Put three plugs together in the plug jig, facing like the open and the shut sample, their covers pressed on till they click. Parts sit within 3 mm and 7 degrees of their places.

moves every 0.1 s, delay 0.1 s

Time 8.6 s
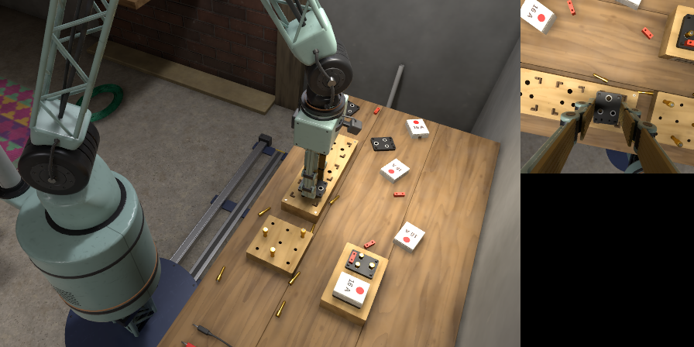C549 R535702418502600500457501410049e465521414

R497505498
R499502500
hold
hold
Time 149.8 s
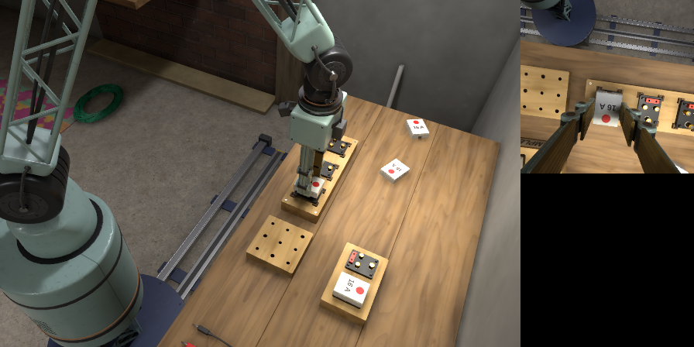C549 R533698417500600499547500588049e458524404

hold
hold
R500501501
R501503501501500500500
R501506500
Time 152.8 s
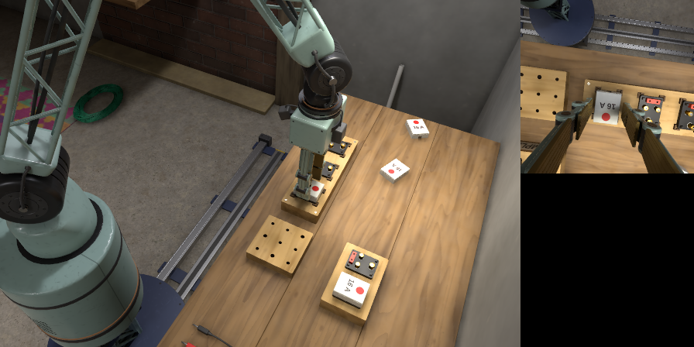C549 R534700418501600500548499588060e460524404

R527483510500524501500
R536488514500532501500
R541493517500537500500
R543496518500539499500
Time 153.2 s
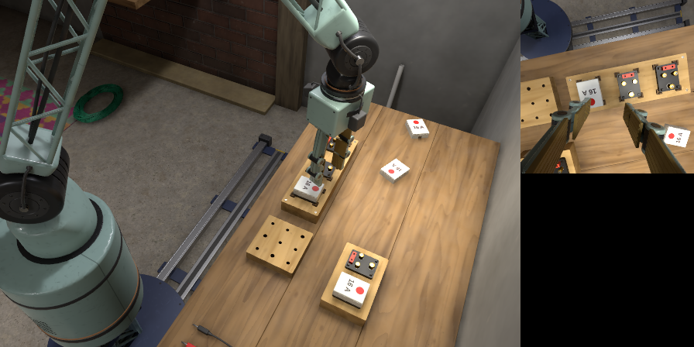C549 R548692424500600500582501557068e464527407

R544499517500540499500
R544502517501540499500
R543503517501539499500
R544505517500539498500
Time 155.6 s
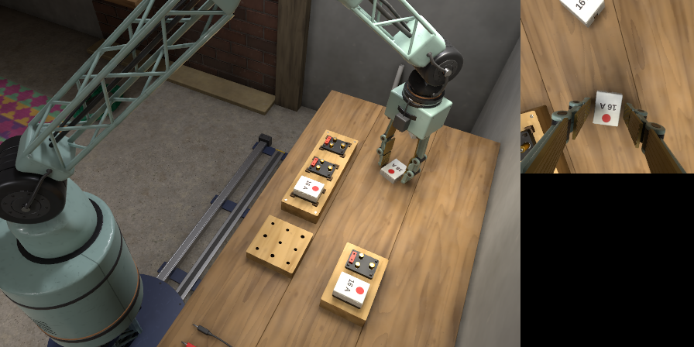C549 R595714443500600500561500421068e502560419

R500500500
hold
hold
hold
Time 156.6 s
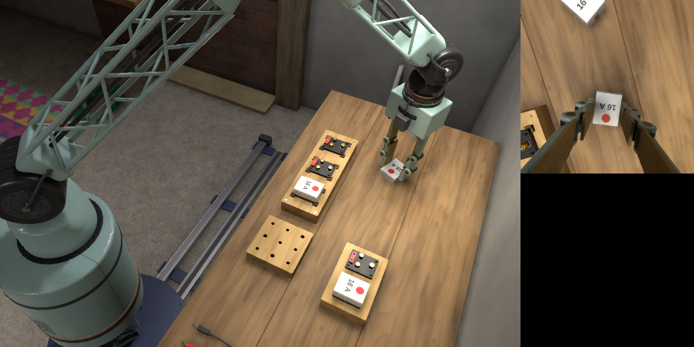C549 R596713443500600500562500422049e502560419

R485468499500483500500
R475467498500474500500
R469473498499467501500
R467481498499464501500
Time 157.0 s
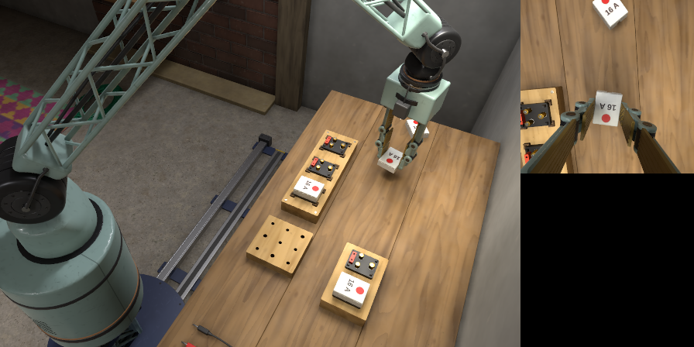C549 R587699442502600501583499444049e490547417

R467486498499463502500
R466489497499463502500
R466492497499463502500
R466495498500462502500
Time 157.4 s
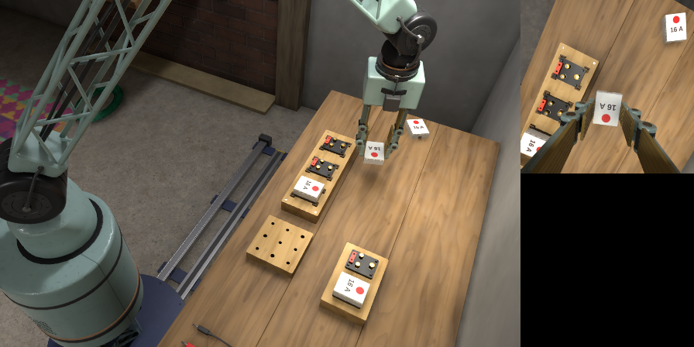C549 R575694441502600500599498490049e481540416

R467497498500462502500
R467499497500463502500
R467501497499463501500
R468504498499465501500
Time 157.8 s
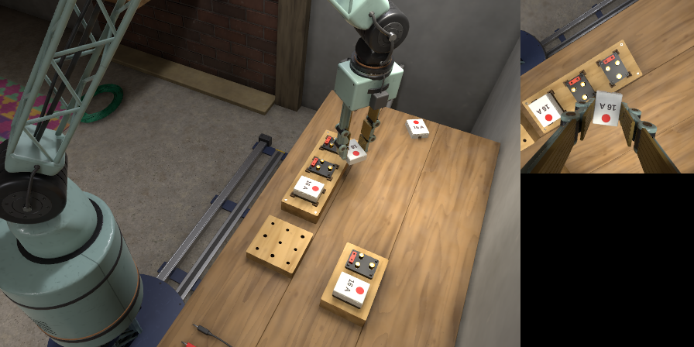C549 R559692440501600500586499551049e469531414

R471506498500468501500
R476509498500473502500
R481510498500480502500
R489511500500487501500
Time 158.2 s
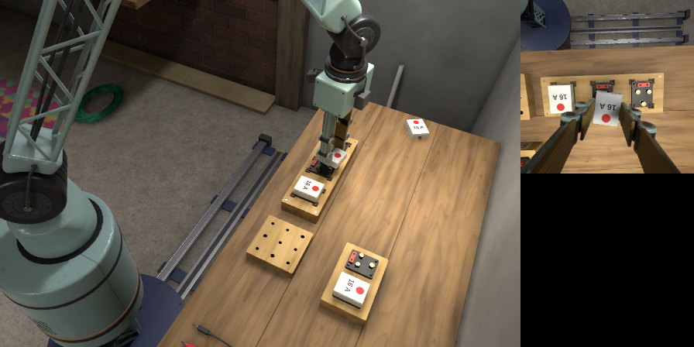C549 R547695439501600500555499583049e465529414

R494509500500493501500
R498505500
hold
R500500499500500500500
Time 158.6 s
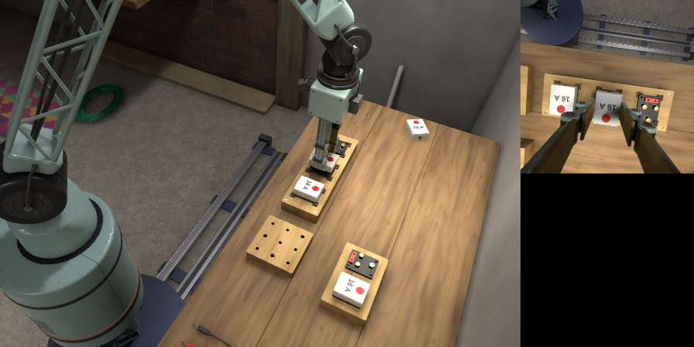C549 R544699439500600500547500588049e466529415

hold
hold
R500501500
R500503500
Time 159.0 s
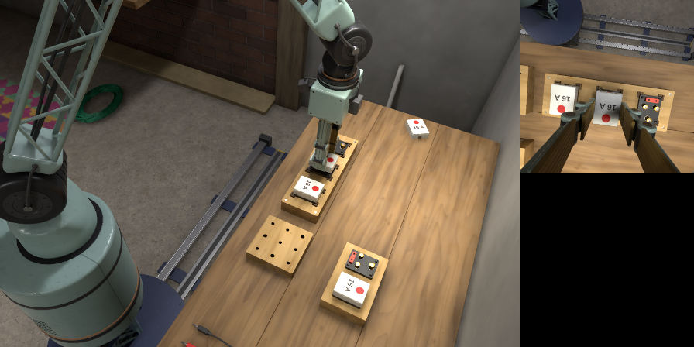C549 R544699438500600500547500588049e466529415

R500506500
R500508500
R500508500
R500508500
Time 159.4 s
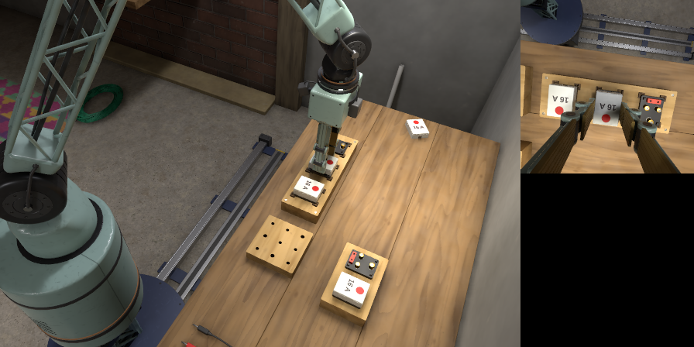C549 R545701438500600500547500588049e467530415

R500508500
R500509500
R500511500
R500514500
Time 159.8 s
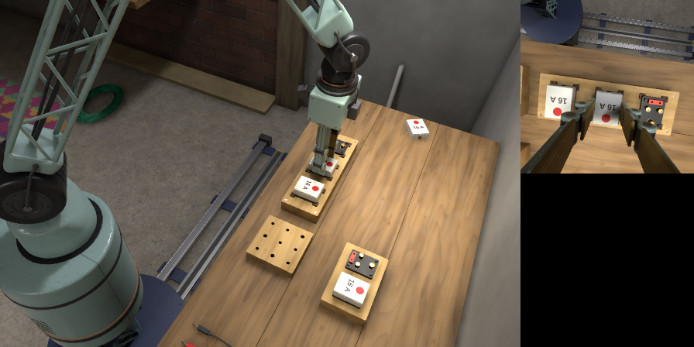C549 R545703438500600500547500588049e469531416

R500515500
hold
hold
hold
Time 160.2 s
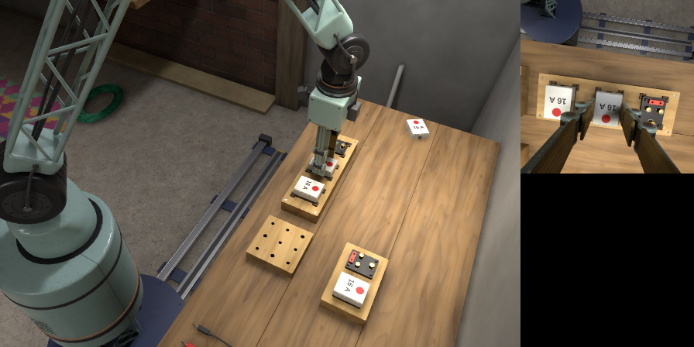C549 R545704438500600500547500588049e469531416

R500509500
R500505500
R500503500
R500501500500500500511
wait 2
R500500500
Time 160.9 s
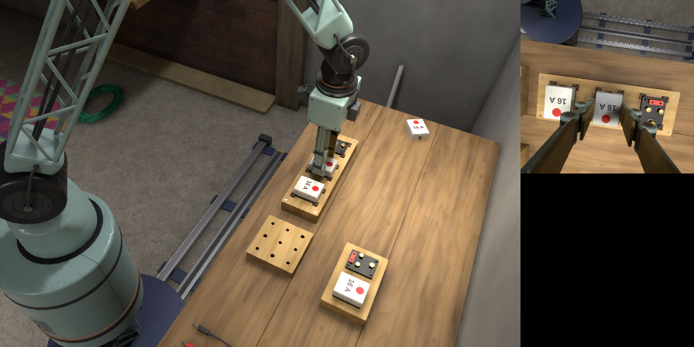C549 R544704438500600500547500588060e469531416

R500498500
R500494500
R501490500
R504486503500501500500
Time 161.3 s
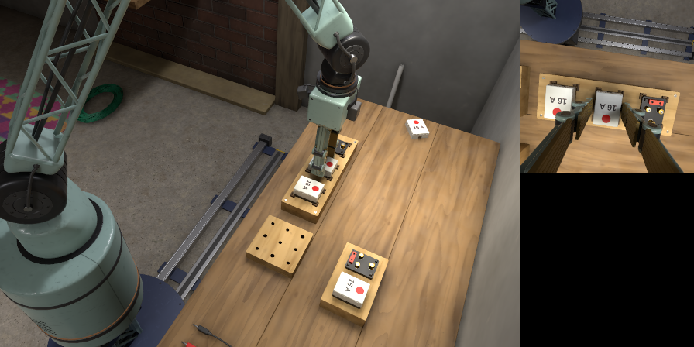C549 R544702438500600500547500588060e467530415

R510484506500503500508
R520485513500508500500
R531488519500512500500
R540493524500514501500
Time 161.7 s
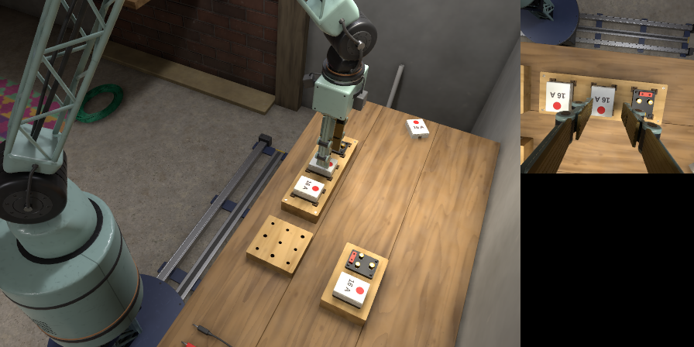C549 R551695442501600500554499584067e469531417

R544496526500515500500
R545498527500516499500
R544499528500517499500
R545501528501517499500
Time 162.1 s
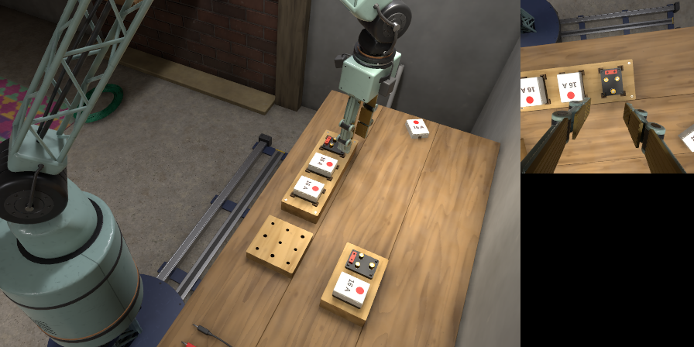C549 R569693453499600499572501569068e481541424

R545503527501516498500
R545504527501516498500
R545505528501516498500
R545507528501516498500
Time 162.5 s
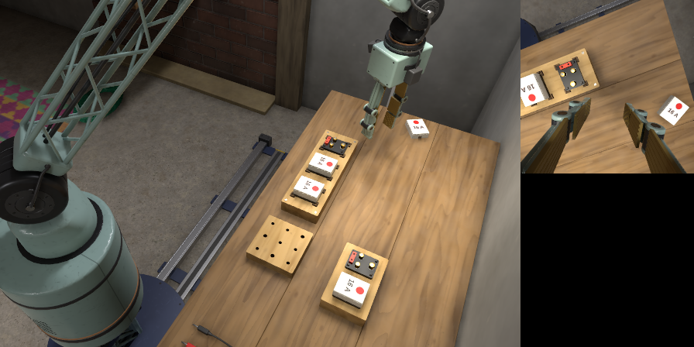C549 R588694465498600499587502550068e494555431

R545508528501516497500
R545511527501516497500
R543514526501516498500
R540517524501515498500
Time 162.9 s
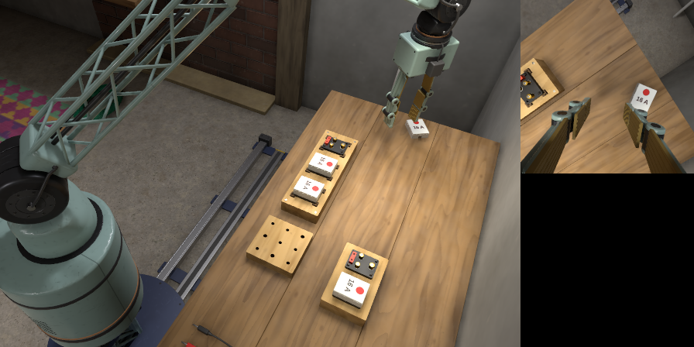C549 R607697477498600499596502528068e507573438

R535519522501512498500
R527520517501509497500
R519521511501506497500
R510516506501503498500
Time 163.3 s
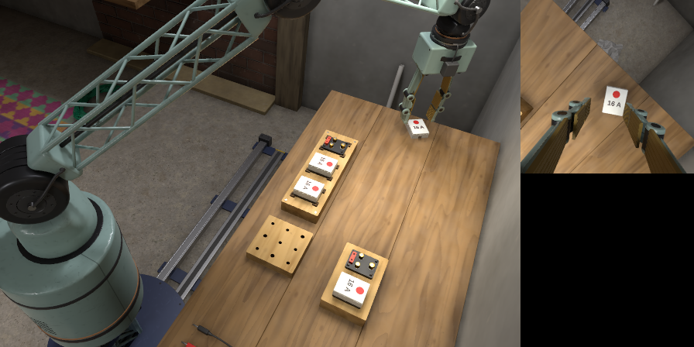C549 R619704484498600499599502512068e515587443

R504512502
R501505501
hold
hold
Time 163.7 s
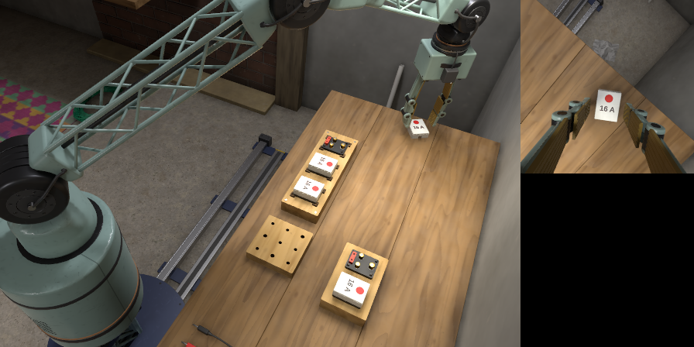C549 R621708486499600500600501509068e517591444

hold
R500506500500501499500
R500513499
R500514500
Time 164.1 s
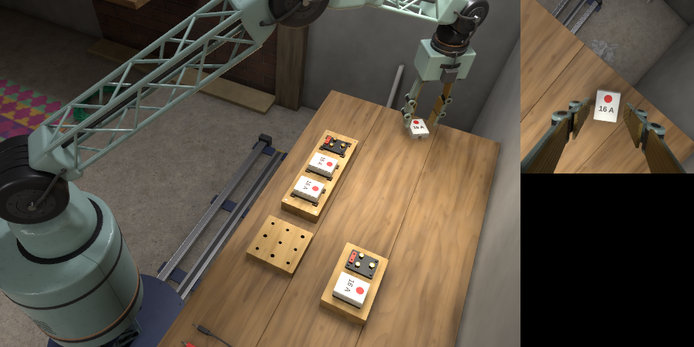C549 R622710486500600500600500509068e517591444

R500511500
hold
R500502500
hold
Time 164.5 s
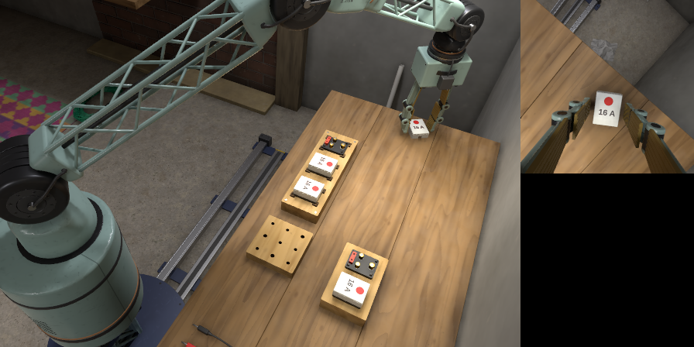C549 R621714486500600500600500509068e517592444

R500500500500500500471
hold
hold
hold
hold
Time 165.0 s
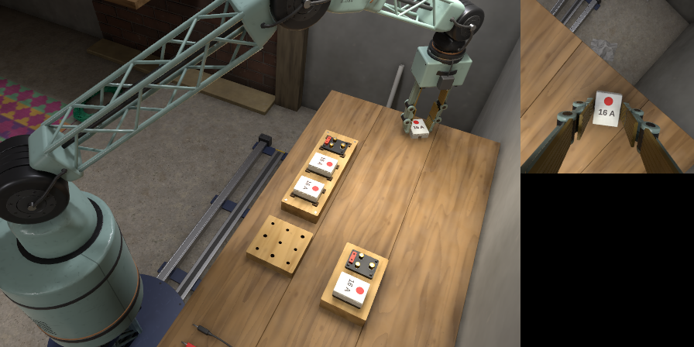C549 R621714486500600500600500509049e517592444

hold
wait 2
R500493500
R497485499500502500500
R488472495500511500500
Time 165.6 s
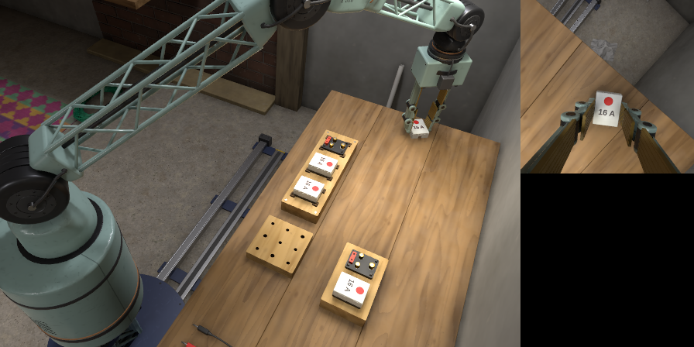C549 R621712486500600500600500508049e516590444

R478466491500521500500
R467466487500530501500
R461474485500536501500
R457481483500539502500
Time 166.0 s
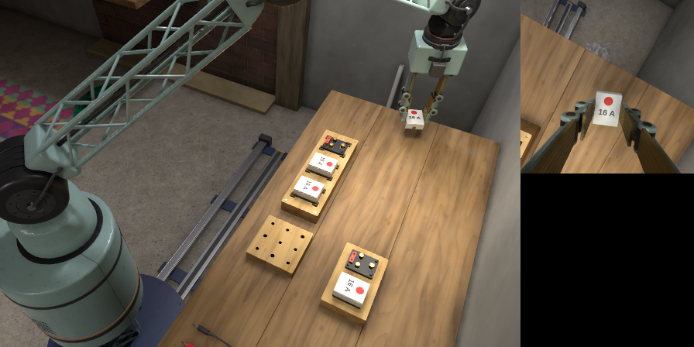C549 R611699481502600500596498473049e505571439

R456484483500539502500
R457490483500539503500
R457493483500540503500
R457495483499540503500
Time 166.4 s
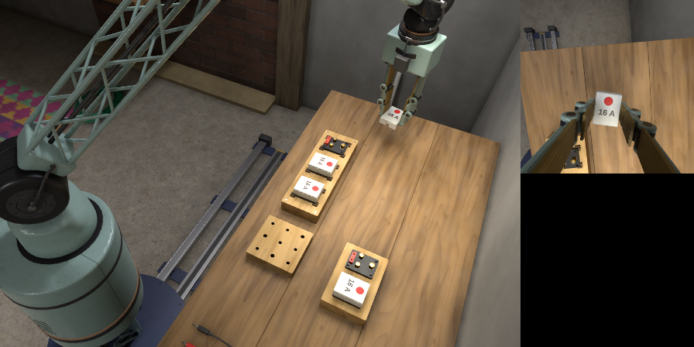C549 R592694474502600501565499424049e491554433

R457496483499540503500
R457499484500540502500
R458502484500539502500
R459504484500537502500
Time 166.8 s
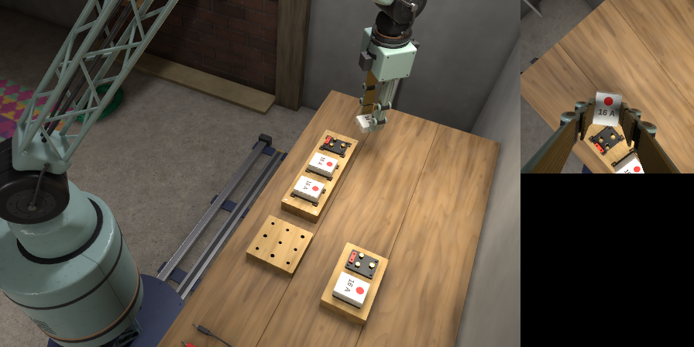C549 R574693467502600501510501401049e479542429

R462506485499535502500
R468508488499529502500
R475510491500523502500
R485511494500515502500
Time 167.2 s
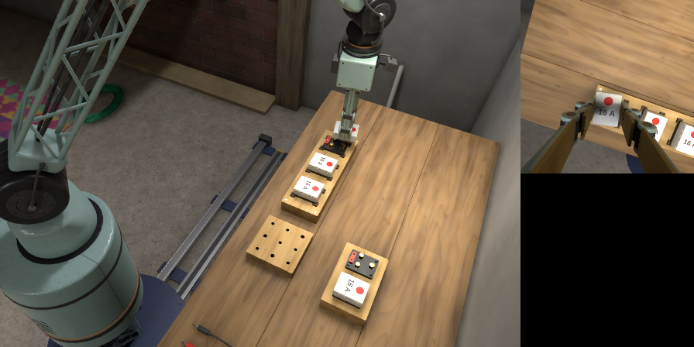C549 R559695461502600500463501407049e472536426

R492509496500508502500
R497506498
hold
hold
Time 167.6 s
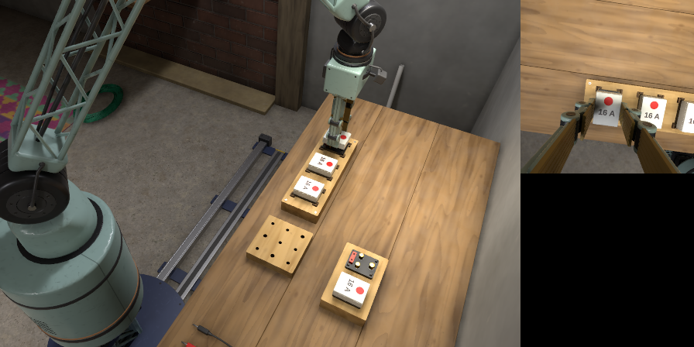C549 R555699459500600500453500412049e473536426

hold
R500502501
R501503501
R501506501500501500500
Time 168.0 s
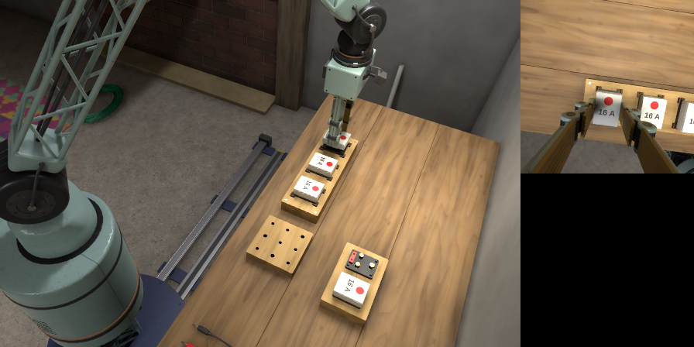C549 R555699460500600500453500412049e473537426

R500507500
R500508500
R500508500
R500509500
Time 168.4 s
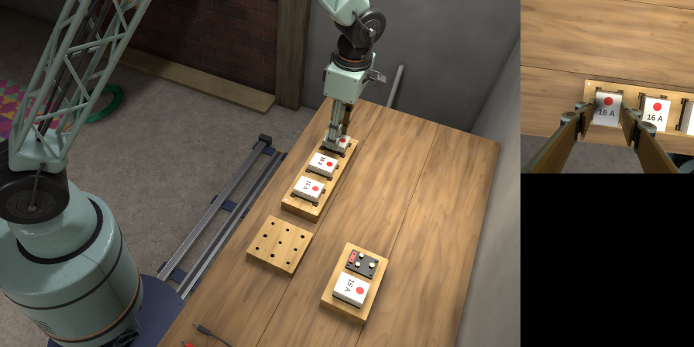C549 R556703460500600500453500412049e475538427

R500509500
R500511500
R500514500
hold
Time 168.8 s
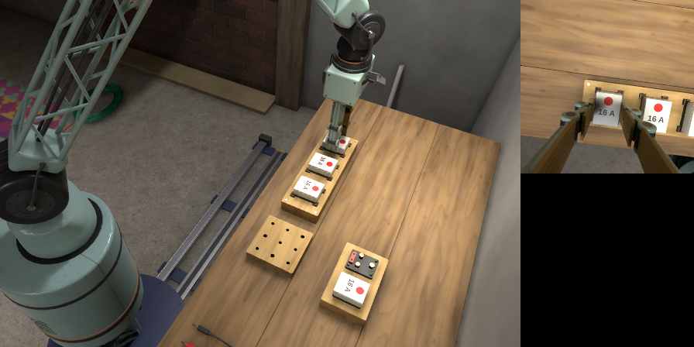C549 R556703460500600500453500412049e476538427

hold
R500514501
hold
R500513500
R500509500500500500500
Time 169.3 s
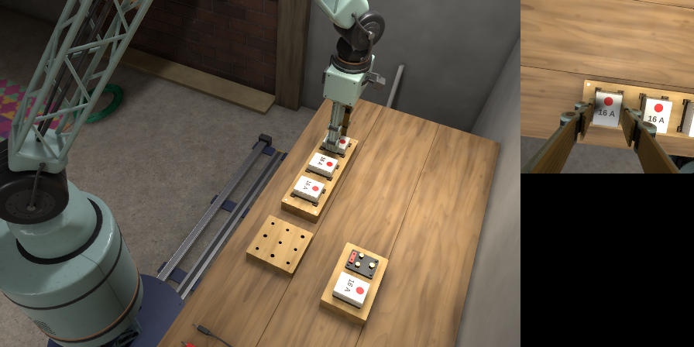C549 R556703460500600500453500412049e476539427

R500505500
R500502501
R500500500500500500511
hold
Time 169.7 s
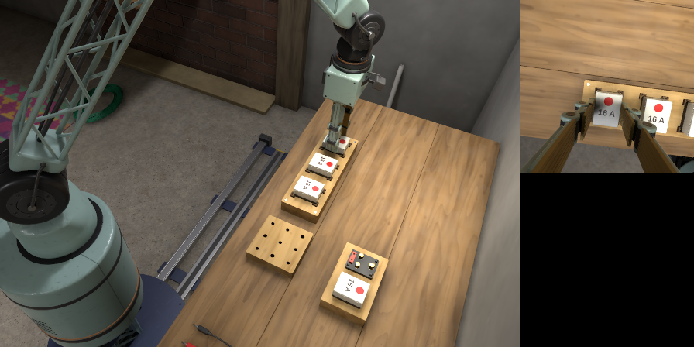C549 R556703460500600500453500412049e475538427

hold
hold
hold
hold
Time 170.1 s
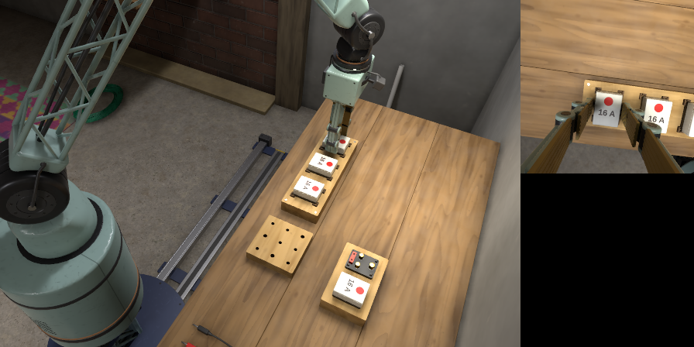C549 R556703460500600500453500412060e475538427

R500499500
R500494500
R500488500
R500477500
R500468501
